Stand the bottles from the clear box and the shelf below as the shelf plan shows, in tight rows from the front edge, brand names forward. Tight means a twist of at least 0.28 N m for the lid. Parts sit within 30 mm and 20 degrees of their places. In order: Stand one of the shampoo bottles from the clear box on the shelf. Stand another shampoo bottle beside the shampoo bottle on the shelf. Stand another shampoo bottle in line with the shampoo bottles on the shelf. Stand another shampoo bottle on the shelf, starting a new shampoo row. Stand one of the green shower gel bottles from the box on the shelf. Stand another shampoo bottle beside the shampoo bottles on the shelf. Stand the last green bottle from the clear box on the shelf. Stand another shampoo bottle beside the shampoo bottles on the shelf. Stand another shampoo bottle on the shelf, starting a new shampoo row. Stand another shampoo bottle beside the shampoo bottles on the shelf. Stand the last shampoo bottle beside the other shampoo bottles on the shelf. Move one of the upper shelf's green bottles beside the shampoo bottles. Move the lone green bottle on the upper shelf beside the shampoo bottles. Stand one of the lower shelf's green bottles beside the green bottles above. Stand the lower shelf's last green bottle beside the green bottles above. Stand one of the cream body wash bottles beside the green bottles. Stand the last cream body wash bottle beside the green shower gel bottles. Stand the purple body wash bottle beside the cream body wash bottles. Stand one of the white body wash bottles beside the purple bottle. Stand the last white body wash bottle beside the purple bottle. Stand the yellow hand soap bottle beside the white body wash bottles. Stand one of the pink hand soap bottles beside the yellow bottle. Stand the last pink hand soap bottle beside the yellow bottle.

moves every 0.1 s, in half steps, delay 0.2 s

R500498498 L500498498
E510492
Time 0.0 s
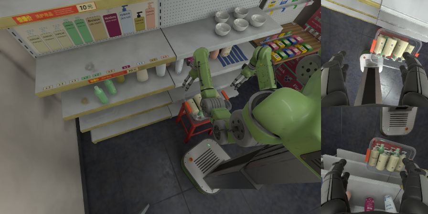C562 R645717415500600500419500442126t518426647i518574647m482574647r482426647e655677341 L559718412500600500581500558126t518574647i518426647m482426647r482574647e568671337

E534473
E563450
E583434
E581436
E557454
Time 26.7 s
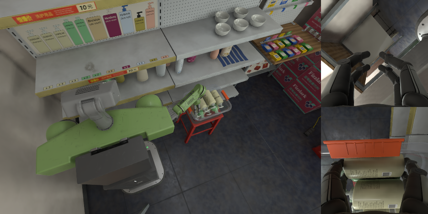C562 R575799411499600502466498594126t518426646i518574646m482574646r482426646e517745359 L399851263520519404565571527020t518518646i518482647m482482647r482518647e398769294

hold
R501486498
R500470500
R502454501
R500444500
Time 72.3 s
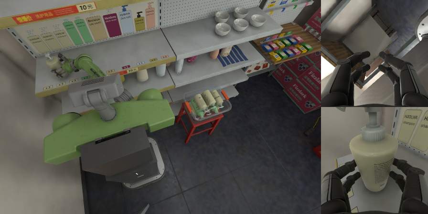C562 R333692424409538517518500598079t518453646i518548647m482548647r482454647e441716379 L401852274520519404565571527020t518518646i518482647m482482647r482518647e400770304

hold
hold
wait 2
R503498497501506502500
R503500497504518507500
R502500494504530514500
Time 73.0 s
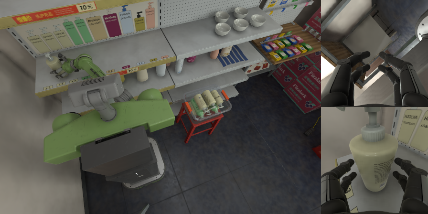C562 R333692424409538517519500598094t518445646i518555647m482555647r482445646e441716378 L401852274520519404565571527020t518518646i518482647m482482647r482518647e400770304

R502500494507538517500
R502498492509542517500
R502498492508542515500
R502498494507542512500
R500500494507544511500
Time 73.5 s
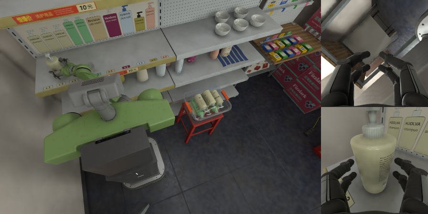C562 R334692424415526545547499588094t518445646i518555647m482555647r482445646e441725368 L401852274520519404565571527020t518518646i518482647m482482647r482518647e400770304

R498500493506548508500
R496498493503552505500
R496496493501552502500
R497498495502546501500
R501496496502534501500
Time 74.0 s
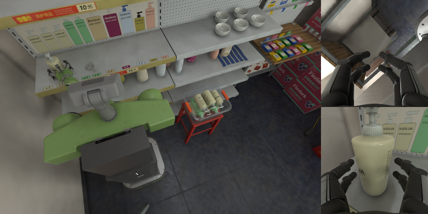C562 R333692423439518577579500562094t518445646i518555647m482555647r482445646e432724358 L401852274520519404565571527020t518518646i518482647m482482647r482518647e400770304

hold
hold
hold
hold
hold
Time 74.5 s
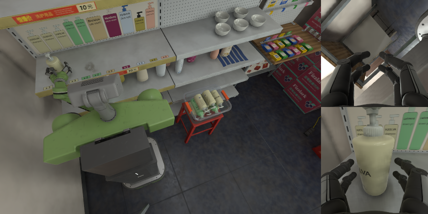C562 R333692423455517588589500545094t518445646i518555647m482555647r482445646e427720356 L401852274520519404565571527020t518518646i518482647m482482647r482518647e400770304

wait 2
R504498499
hold
R504498499500502500500
R502498499
Rt500507500i500498500m500498500r500503500
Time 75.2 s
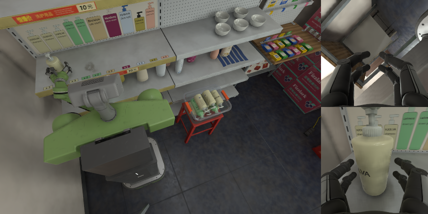C562 R334692423456518588589500545094t518445646i518555647m482555647r482445646e427720356 L401852274520519404565571527020t518518646i518482647m482482647r482518647e400770304

Rt500510500i500496500m500495500r500505500
Rt500507500i500496500r500505500
Rt500501500i500496500m500495500r500506500
Ri500496500m500495500r500506500
Rt500499500i500495500m500495500r500505500
